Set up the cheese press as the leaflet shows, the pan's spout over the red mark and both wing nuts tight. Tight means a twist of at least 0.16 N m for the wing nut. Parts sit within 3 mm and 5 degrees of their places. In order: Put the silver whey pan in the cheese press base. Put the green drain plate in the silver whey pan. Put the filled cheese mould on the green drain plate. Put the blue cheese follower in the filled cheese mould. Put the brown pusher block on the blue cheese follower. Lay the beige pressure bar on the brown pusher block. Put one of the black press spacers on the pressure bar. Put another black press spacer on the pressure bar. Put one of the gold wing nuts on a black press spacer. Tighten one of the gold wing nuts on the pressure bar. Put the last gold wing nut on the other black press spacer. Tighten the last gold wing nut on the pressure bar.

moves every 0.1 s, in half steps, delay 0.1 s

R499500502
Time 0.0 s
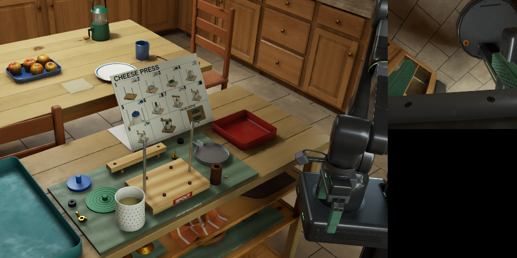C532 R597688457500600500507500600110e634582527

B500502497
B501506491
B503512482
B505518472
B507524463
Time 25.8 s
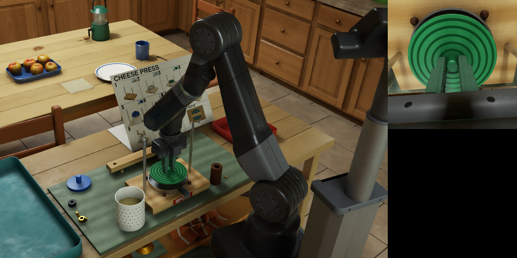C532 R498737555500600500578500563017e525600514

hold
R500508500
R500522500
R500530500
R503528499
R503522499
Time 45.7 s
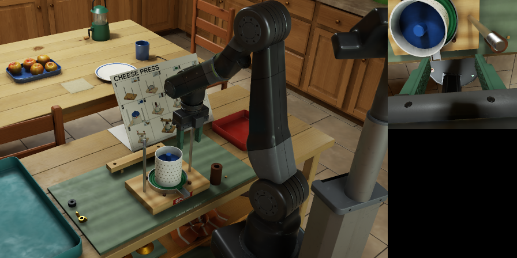C532 R519711556499600500578500563062e551587500

R575558528
R565566533
R556568536
R542558534
R527542527
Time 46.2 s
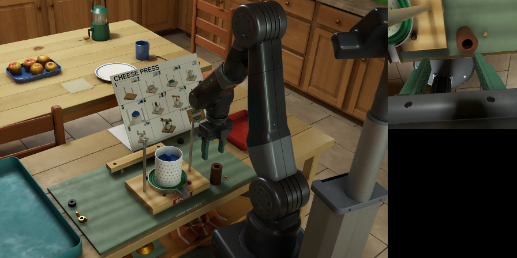C532 R537728564500600500578500563062e548592517

R512520514
R503504503
hold
hold
R501520498
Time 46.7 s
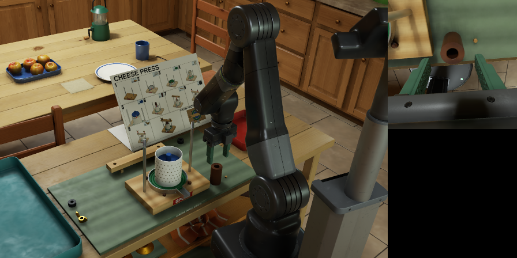C532 R539732567500600500578500563062e548594520

R501540498
R500550500
R500550500
R503542499
R503530499
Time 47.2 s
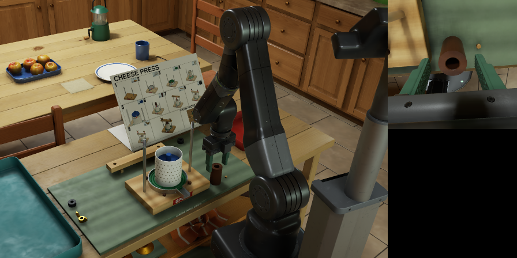C532 R539743567500600500578500563062e542601530

R501514498
hold
R501498496
hold
R501500498500500500460
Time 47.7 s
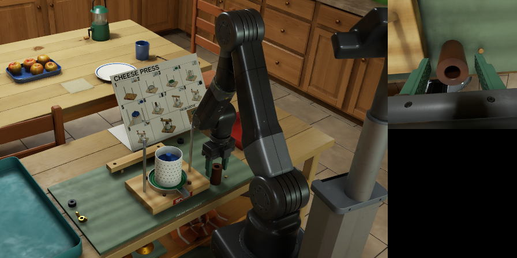C532 R539746567500600500578500563062e541602531

R501500498500500500460
R501498498500500500460
hold
hold
hold
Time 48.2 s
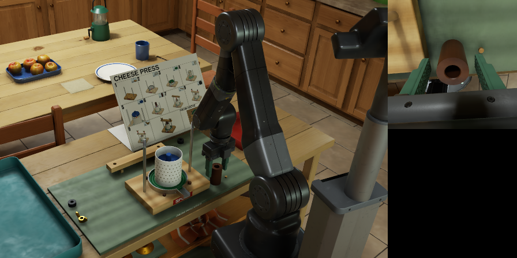C532 R539746567500600500578500563045e541602531

R501500498500500500460
R501500498500500500490
R501496498500500500490
R501472498500500500490
R500442494
R496416480
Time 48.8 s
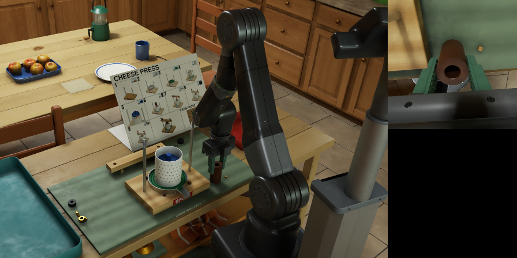C532 R539740567500600500578500563039e544598526

R490404465
R480402456
R466408454
R450416457
R435422465
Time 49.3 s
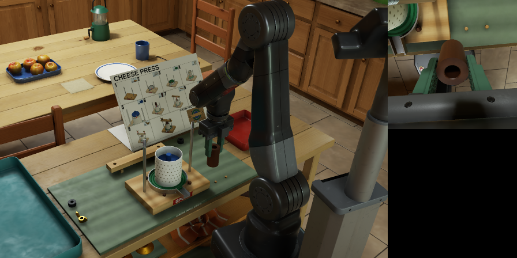C532 R532715556500600500578500563039e554586500

R419434479
R404450491
R394470503
R397484508
R414496507
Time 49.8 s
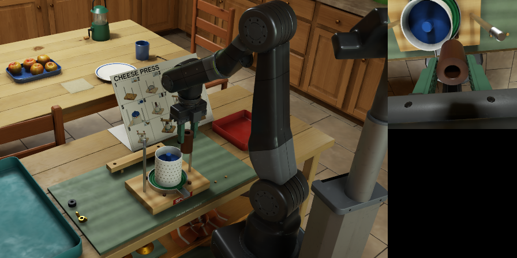C532 R506703554501600500578499563039e549587497

R438502504
R468504501
hold
R502498501
hold
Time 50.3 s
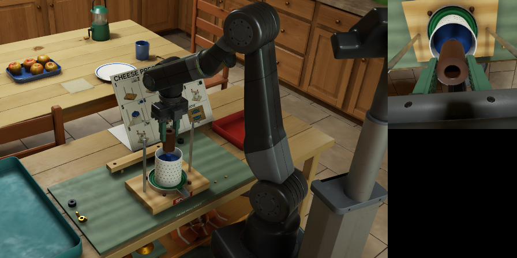C532 R497704555500600500578500563039e544588499

hold
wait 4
R504512499
R504524499
R503524499
R501516498
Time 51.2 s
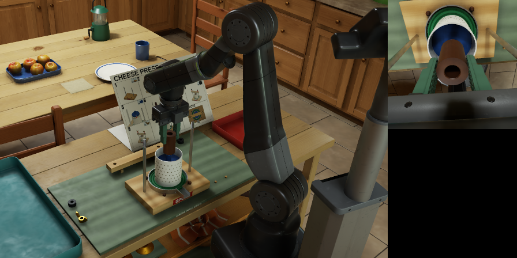C532 R498708555500600500578500563039e542589500

R501512498
R503512499
R503520499
R503528499
R503528499
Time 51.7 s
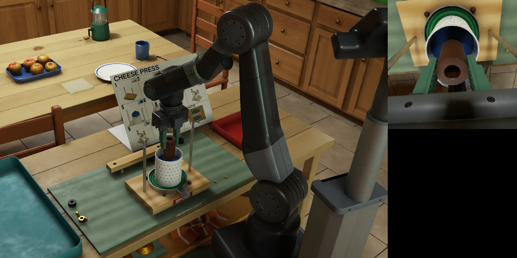C532 R498713555500600500578500563039e539591503

R503520499
R503510499
hold
hold
R500500500500500500519
hold
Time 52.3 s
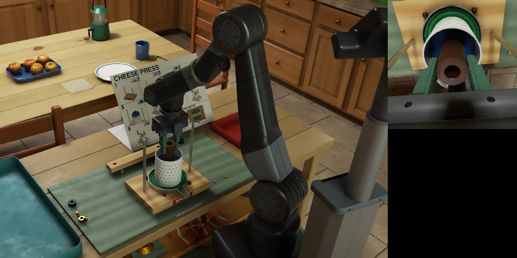C532 R498716555500600500578500563039e538591504

hold
hold
R503500499
hold
hold
hold
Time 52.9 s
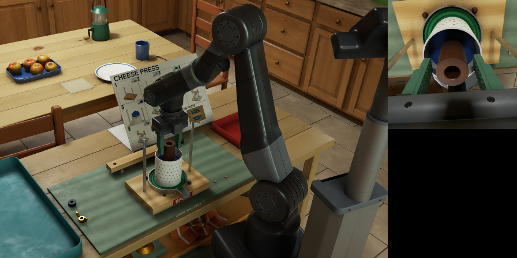C532 R498716555500600500578500563058e538591504

R503474499
R500450500500502500500
R491434503500514500500
R478432510500530500500
R466448517500546500500
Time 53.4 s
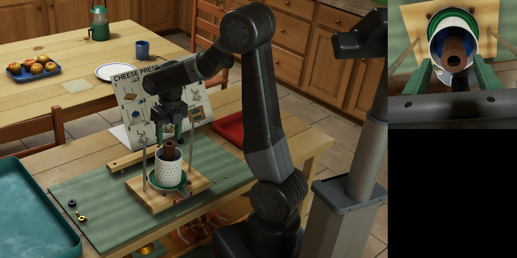C532 R495703556500600500584500554058e543589500

R456472522500556500500
R447504528500560500500
R444532531500562500500
R444554533500560500500
R444568533499558502500
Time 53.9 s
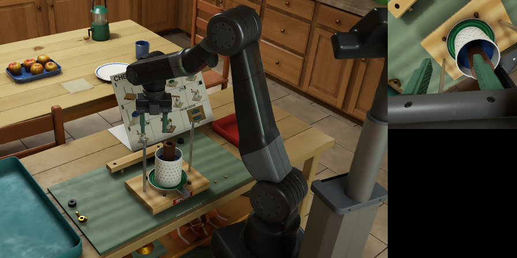C532 R481707564501600500600499501058e531595507

R444574531501558503500
R444574531502556501500
R442570532500556500500
R439568535499558502500
R439566535501558503500
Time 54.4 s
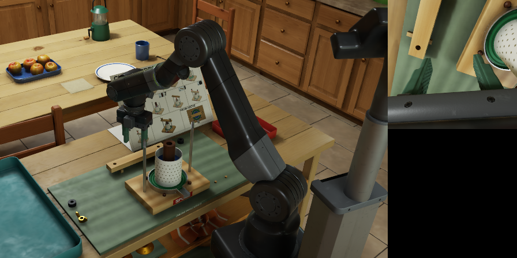C532 R465727573500600499586499449058e513610520

R441562534502556501500
R452550527502544501500
R467536519501530503500
R485516508501514503500
R497502501500504500500
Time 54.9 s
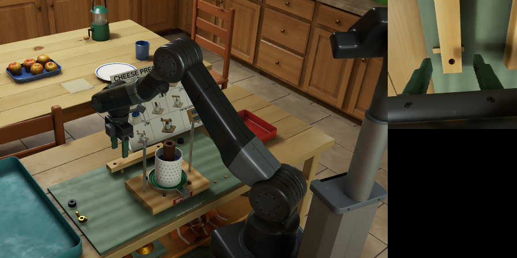C532 R453739580500600500563500423058e503623526

hold
hold
R514516509
R526536518
R528550519
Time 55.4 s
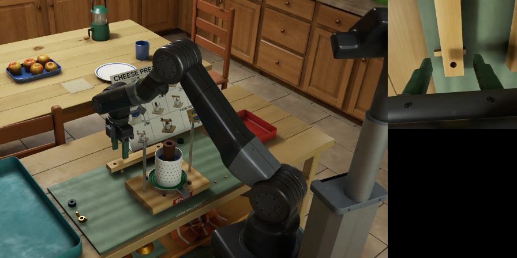C532 R455743582500600500563500423058e502625528

R521552515
R513544506
R506532500
R503516499
hold
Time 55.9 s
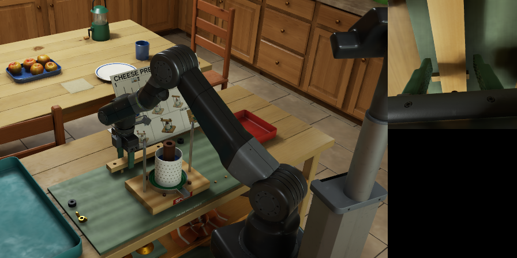C532 R458754584500600500563500423058e500631532

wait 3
R503498499500500500460
R503498499500500500460
R503498499499500502460
hold
R502498501500500500460
R502498501500500500465
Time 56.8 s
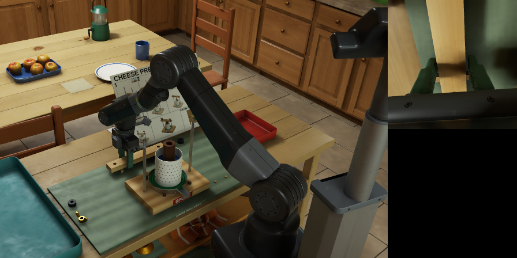C532 R458753584500600499563500423035e500631532

R503494499
R505470497
R506442495
R512416487
R520400477
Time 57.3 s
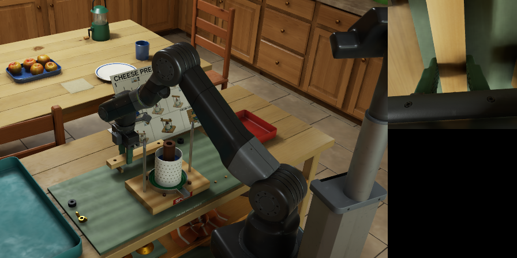C532 R459745583499600499563500422035e504623529

R528396469
R532400464
R535404461
R537404455
R540408452
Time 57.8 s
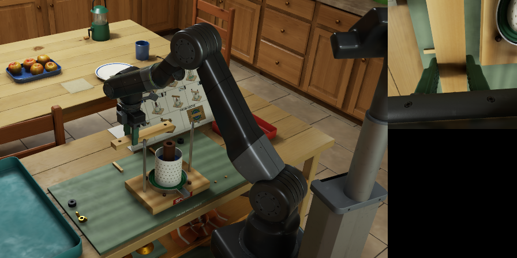C532 R466719574499600500563500422035e519605516

R543410450
R548414448
R551420443
R556434434
R557450430
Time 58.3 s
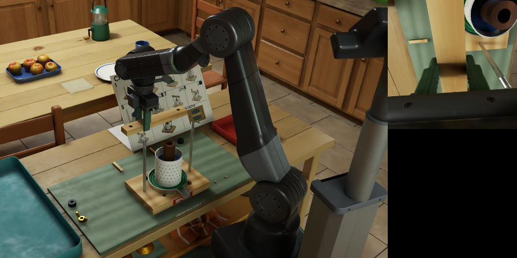C532 R478696559499600500563500422035e537591500

R553470439
R540488452
R523498474
hold
hold
